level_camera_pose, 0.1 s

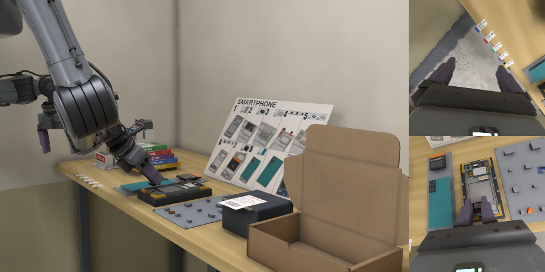R -138 296 1168, 56 73 40, 57 1 -82, 23. L -465 252 1365, 8 99 10, 96 -5 -29, 94. Base. Camera 1180, 0 15 99, 100 0 0
R466574542556573540557501418023 L384563591508599510596495471094 B500500500

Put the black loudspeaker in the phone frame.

R463576544556573539557500418021
